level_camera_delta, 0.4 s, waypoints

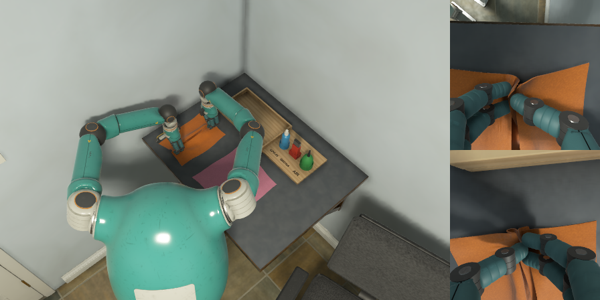R -93 1534 1158, 0 100 0, 61 0 -79, 0, tips 0 -5 142, 12 5 144, -12 3 144. L -247 1533 1037, 0 100 0, -62 0 79, 0, tips 0 -7 138, 12 -23 144, -12 -21 145. Base. Camera 1550, -1 83 55, 100 2 0

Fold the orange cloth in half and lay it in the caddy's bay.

R500502500500500500500t500513493i500489495m500489495 L500501500500500500501t500489496i500512498m500516496 B500500500
